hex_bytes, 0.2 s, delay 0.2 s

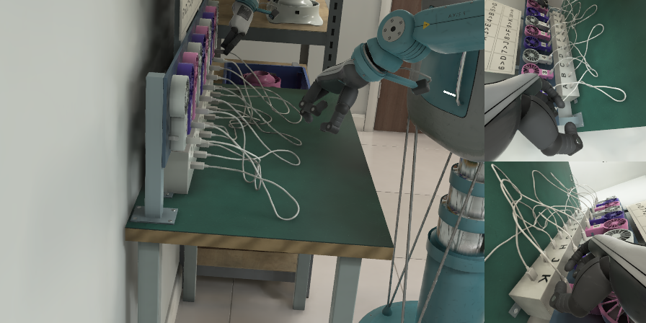R -21 468 1854, -47 88 2, -4 0 -100, 11, tips 17 29 107, 18 66 108, 7 44 74. L 145 404 1123, -43 87 -24, 48 -1 -88, 18, tips 17 -24 106, 17 -70 108, 7 -44 75. Base. Camera 605, 2 39 92, 100 -6 0

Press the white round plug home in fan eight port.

7F29407A0800800800E0E8008008007FF7EF802800800800800800800800800800D13800800800800800800800800800800800800
